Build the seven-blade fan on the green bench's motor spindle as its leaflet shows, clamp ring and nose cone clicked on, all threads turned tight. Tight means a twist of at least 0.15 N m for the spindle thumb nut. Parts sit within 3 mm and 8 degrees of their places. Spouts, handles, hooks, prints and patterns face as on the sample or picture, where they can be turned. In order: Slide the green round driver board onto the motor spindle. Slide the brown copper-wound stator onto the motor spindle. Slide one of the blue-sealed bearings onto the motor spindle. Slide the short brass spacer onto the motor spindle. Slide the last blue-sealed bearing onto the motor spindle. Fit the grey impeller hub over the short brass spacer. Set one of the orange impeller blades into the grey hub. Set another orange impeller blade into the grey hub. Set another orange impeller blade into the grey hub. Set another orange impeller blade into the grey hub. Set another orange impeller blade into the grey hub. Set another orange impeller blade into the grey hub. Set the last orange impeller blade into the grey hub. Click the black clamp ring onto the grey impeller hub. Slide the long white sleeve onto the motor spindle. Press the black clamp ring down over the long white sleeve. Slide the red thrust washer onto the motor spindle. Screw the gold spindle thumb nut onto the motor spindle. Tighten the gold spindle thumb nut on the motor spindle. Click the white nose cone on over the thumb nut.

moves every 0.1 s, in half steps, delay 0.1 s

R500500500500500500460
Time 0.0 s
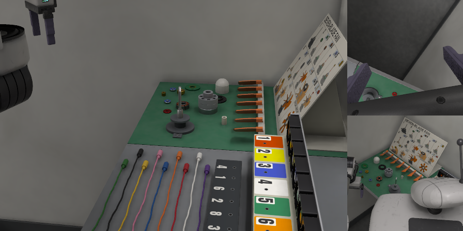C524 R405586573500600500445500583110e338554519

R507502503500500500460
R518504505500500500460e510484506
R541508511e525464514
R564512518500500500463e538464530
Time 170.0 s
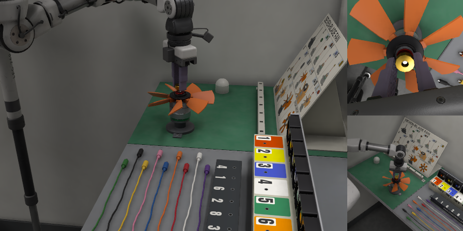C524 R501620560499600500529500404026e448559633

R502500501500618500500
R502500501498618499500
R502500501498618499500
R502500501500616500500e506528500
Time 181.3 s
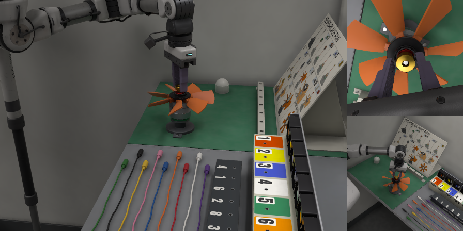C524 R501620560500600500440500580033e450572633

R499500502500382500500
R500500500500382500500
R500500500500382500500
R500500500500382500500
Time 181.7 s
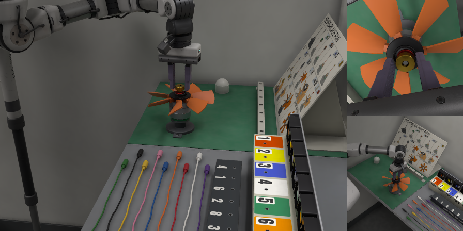C524 R501620561499600500401499510033e450569633

R500500500500382500500
R498498499500384500500
R498500499500384500500
R500500500500382500500e497492501
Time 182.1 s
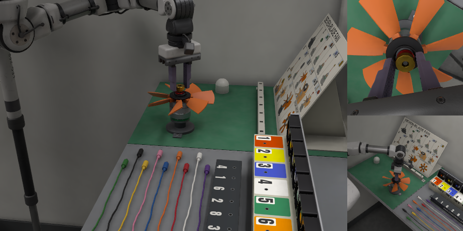C524 R501620561499600500424499434033e449565633

R500500500500382500500
R500500500500382500500
R500500500500382500500
R500500500500382500500
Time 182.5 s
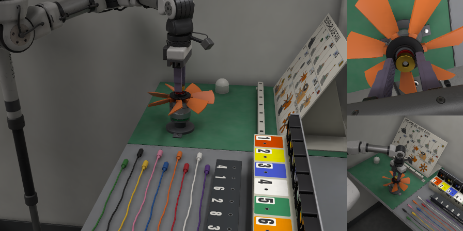C524 R501620561499600500497500400033e449562633

R500500500500382500500
R500500500500382500500
R500498500500382500500
R500500500502384501500
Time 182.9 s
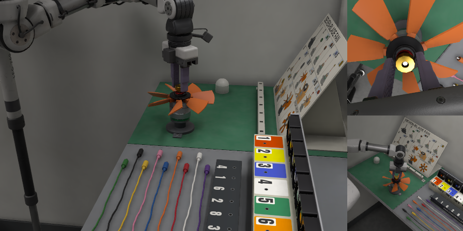C524 R501620561499600500571500430033e448557633

R501500498502384501500
R501500498500382500500e496478494
R501498498500382500500
R500500500500406500500
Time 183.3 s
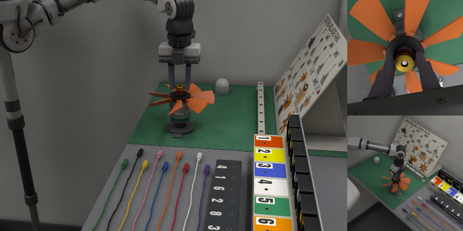C524 R501620560499600500600501504033e447552631

R500500500500450500500
hold
hold
hold
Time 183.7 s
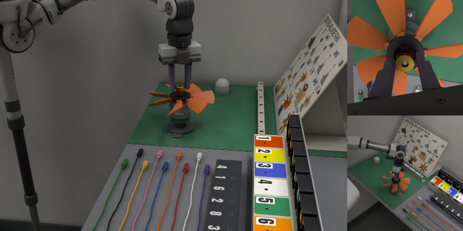C524 R501620560499600500596501526033e447550631

R500500500500500500467
hold
hold
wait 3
R500500500500526500500
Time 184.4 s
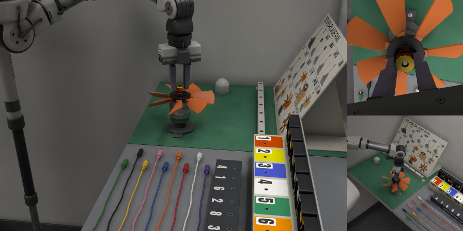C524 R501620560499600500596501526026e447550631

R500500500500570500500
R500500500500602500500
R500500500500614500500
R500500500500618500500
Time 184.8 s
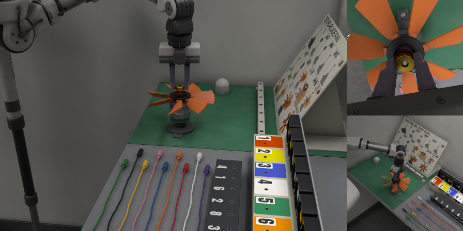C524 R501620560499600500597501477026e447554632

R500500500500618500500e505532508
R500500500498618499500
R500500500498618499500
R500500500500618500500
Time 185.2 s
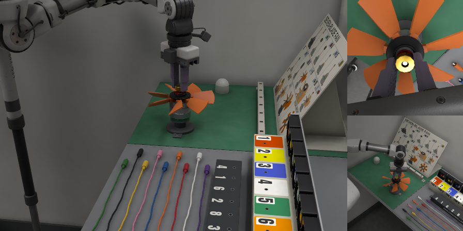C524 R501620560499600500549501413026e448560633

R500500500500618500500
R500500500497618501500
R499500502499618502500
R501500503499618502500
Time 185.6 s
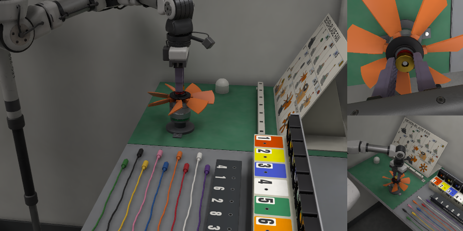C524 R501620561499600500469500405026e449564633

R502500501499618502500
R502500501499618502500
R502500501499618502500e504524500
R502500501499616502500
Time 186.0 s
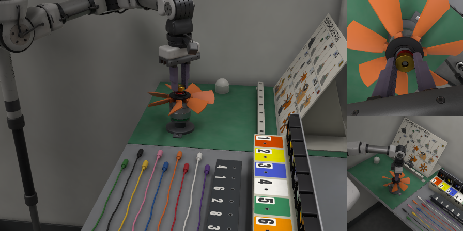C524 R501620561500600500409500458026e450567633

R502500501499616502500
R502500501499618502500
R502500501499618502500
R502500501499618502500
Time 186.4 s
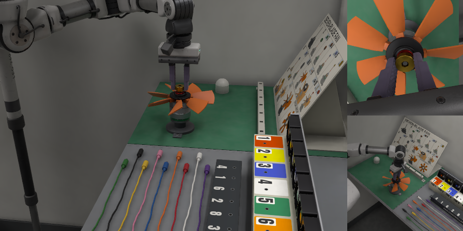C524 R501620561500600500407500538026e450571633

R502500501499618502500
R503500499499618502500
R503500499499618502500
R501500498500618500500
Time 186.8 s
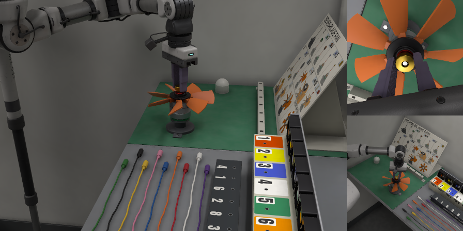C524 R501620560499600500465500594026e450573633

R501500498500618500500
R501500498500618500500
R501500498500618500500
R501500498500592500500
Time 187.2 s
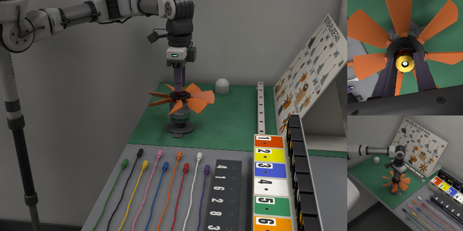C524 R501620560499600500545500589026e451574633

R501500498500548500500
hold
R501500498500502500500
hold
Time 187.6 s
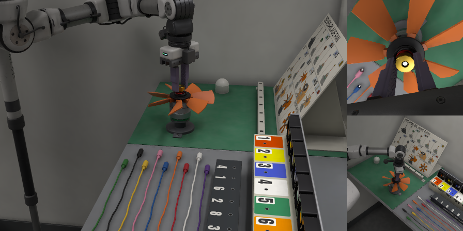C524 R501620560499600500570501571026e451575633

hold
R501500498500500500510
R501500498500500500507
hold
R501500498500498500500
hold
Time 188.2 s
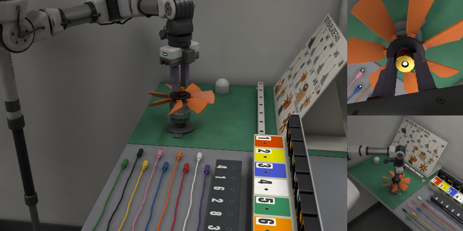C524 R501620560499600500571501570035e451575633

hold
R499500502500492500500e499510502
R499500502500454500500e500502500
R500500500500412500500
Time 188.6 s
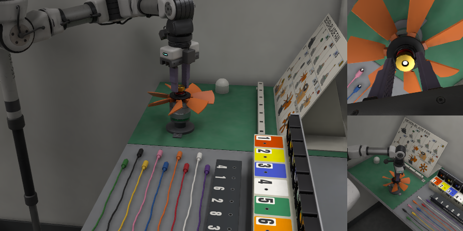C524 R501620560499600500568501574033e451575633

R500500500500388500500
R500500500500382500500
R502500501500382500500
R502500501500382500500e501492498
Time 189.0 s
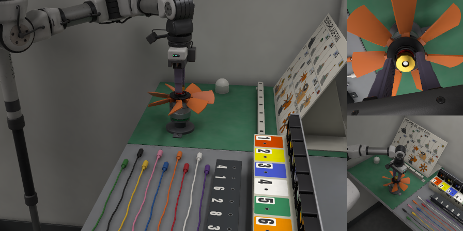C524 R501620560499600500497500600033e450573633

R499500502500382500500
R499500502500382500500
R499500502500384500500
R500500500500384500500
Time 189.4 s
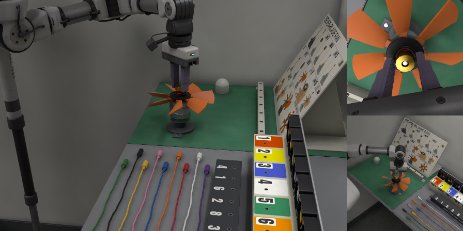C524 R501620561499600500425500566033e450571633

R500500500500382500500
R500500500500382500500e501496498
R500500500500382500500
R498500499500382500500
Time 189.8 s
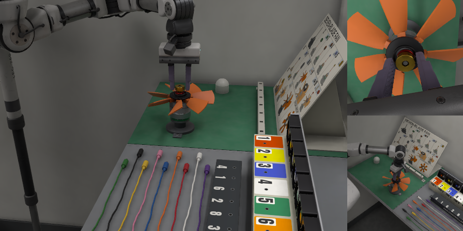C524 R501621561499600500400499490033e450569633

R500500500500382500500
R500500500500384500500
R500500500500384500500
R498500499500382500500
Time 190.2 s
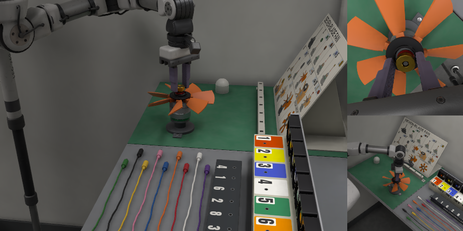C524 R501621561499600500439499421033e449565633

R498498499500382500500
R500500500500382500500
R500500500500382500500
R500500500500382500500
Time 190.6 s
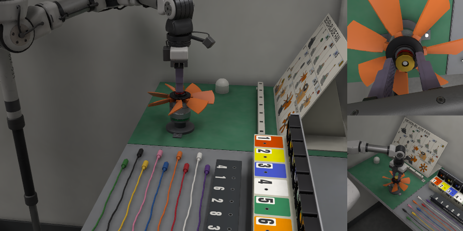C524 R501621561499600500517500401033e448561633

R501498498500384500500
R500500500502384501500e500484494
R500500500500382500500
R500500500500382500500
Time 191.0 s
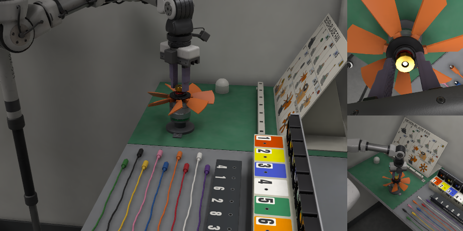C524 R501621561499600500583501445033e448557632

R500500500500382500500
R501500498500390500500
R501500498500428500500
R500500500500470500500
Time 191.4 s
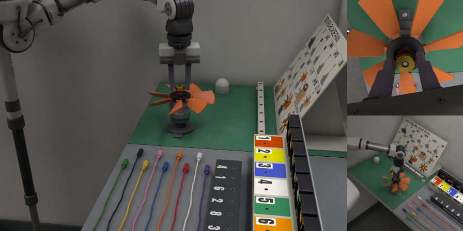C524 R501621560499600500598501520033e447552631

hold
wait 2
R500500500500500500467
hold
hold
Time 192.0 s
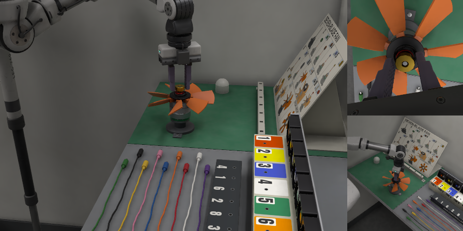C524 R501621560499600500597501526033e447552631

hold
hold
hold
R500500500500526500500
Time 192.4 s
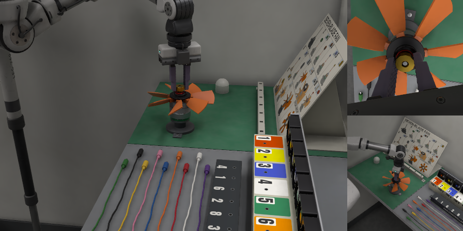C524 R501621560499600500597501526026e447552631

R500500500500570500500
R500500500500602500500
R500500500500614500500
R500500500500618500500
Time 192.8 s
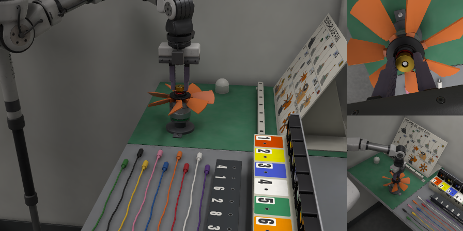C524 R501621560499600500594501466026e447555632

R500500500500618500500e507532505
R500500500500618500500
R500500500500618500500
R500500500500618500500
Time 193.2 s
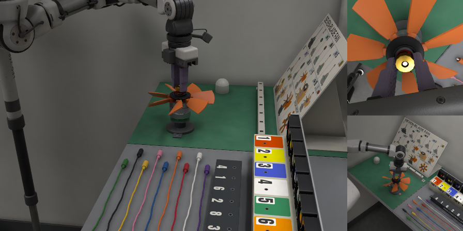C524 R501621560499600500539500408026e448561633

R500500500500618500500
R499500502500618500500
R501500503500618500500
R502500501499618502500
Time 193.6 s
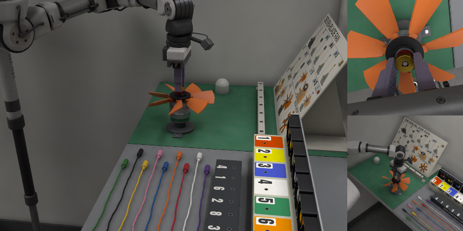C524 R501621561499600500459500409026e449564633

R502500501500618500500
R502500501500618500500
R502500501500618500500e504524500
R502500501500616500500
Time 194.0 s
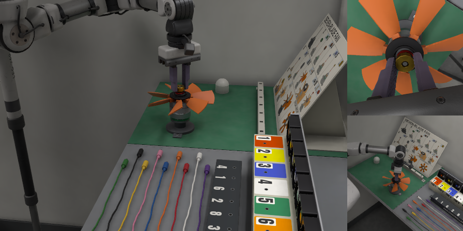C524 R501621561499600500405499468026e450568633

R502500501499616502500
R502500501499618502500
R502500501499618502500
R502500501499618502500
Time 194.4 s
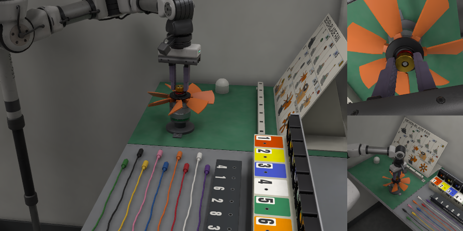C524 R501621561499600500412499548026e450571633

R502500501500618500500
R503500499500618500500
R501500498499620502500
R499500497499624502500
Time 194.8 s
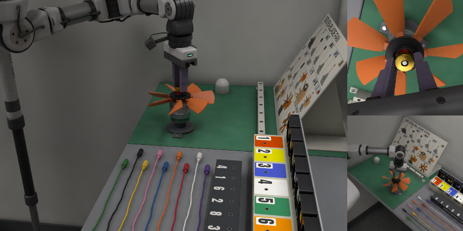C524 R502621561499600500473500596028e451573633

R498500499500622500500
R500500500500622500500
R500500500500624500500
R500500500500598500500
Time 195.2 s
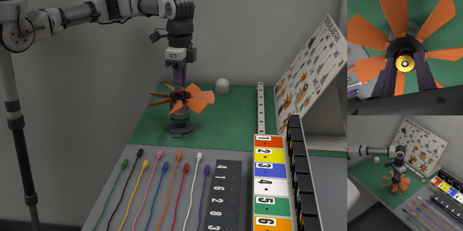C524 R501621560499600500552500585028e451574633

R498500499498554499500
hold
R500500500500504500500
hold
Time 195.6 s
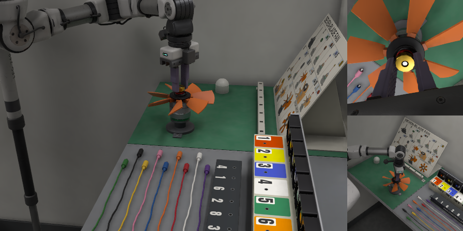C524 R501621560499600500570501571026e451575633

R500500500500502500510
R500500500500502500507
hold
hold
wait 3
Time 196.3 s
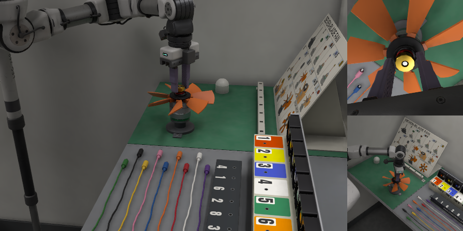C524 R501621560499600500571501571033e451575633

R500488500
R501472503500498500500
R506448511500488500500
R514432525500478500527e488438504
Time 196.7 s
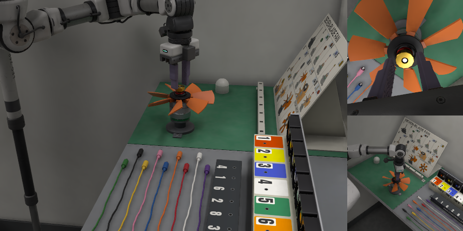C524 R502615561499600500569501573033e451572633

R527440551500468500500e478438513
R540462575500462500500e476464519
R547498589500462500500
R550522592500462500500
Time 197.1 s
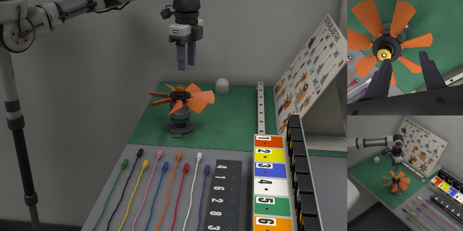C524 R509607574499600500549501587056e446564636

R548538591500462500500
R548540591500460500500
R548540591501460498500
R548540591501462498500
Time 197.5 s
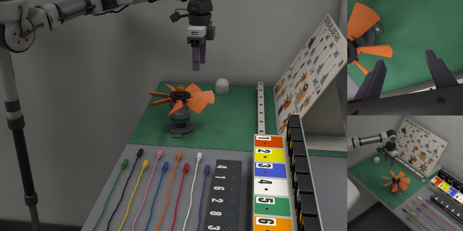C524 R519615593499600499524501597060e444568640

R548540591500462500500
R546540591502462501500
R547540589503460499500
R547540589501462498500
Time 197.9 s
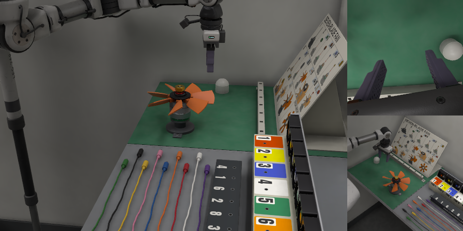C524 R529623611499600500496500600060e444572640

R547544589501462498500
R545550584500462500500
R537556566500466500500
R526558549503470499500
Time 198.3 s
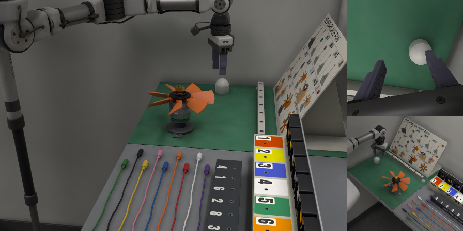C524 R537633628499600499471501596060e449577636

R516562530503476499500
R511562517501482498500
R506552507
R501536503
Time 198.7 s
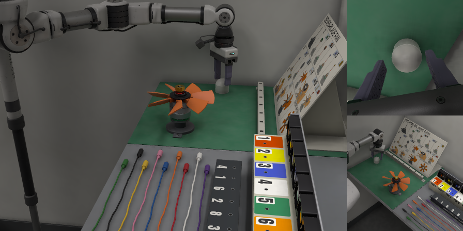C524 R540645632499600499458500591060e450582634

R500518500500500500500
R500506500
hold
hold
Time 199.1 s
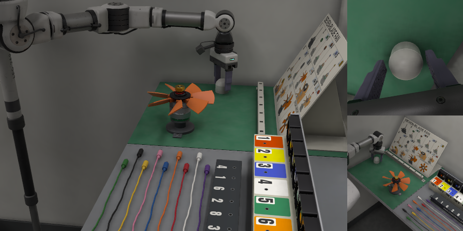C524 R540648632499600499458500591060e451584633

hold
R500500500500500500460
R500500500500500500460
R500500500500500500460
R500500500500500500460
R500500500500500500460
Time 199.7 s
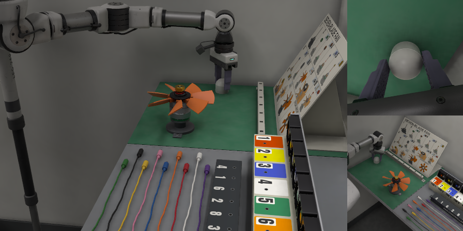C524 R540648632499600499458500591046e450584633

R500500500500500500490
R500498500500500500490
R501486498500500500490
R498470495
R490444481
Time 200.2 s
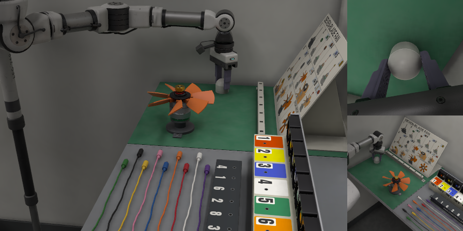C524 R540646632499600499458500591046e450582634

R479428464
R468428438
R456442419
R451452406
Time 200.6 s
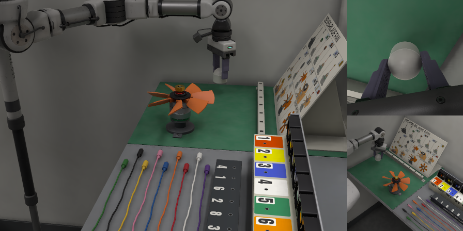C524 R535633623500600500458500591046e446575638

R447456403
R448458401e491484507
R448458401e494488504
R447458403
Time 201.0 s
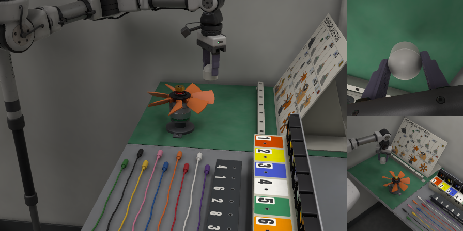C524 R525624604500600500458500591046e443571641

R448458401
R448460401
R448458401
R448456401
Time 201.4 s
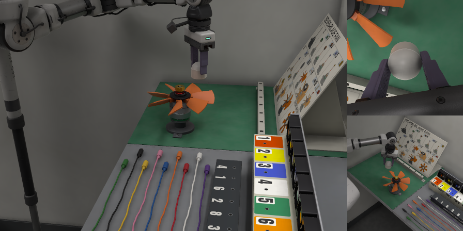C524 R514615584500600500458500591046e444567639

R449460403
R452476409
R457494421
R474514449
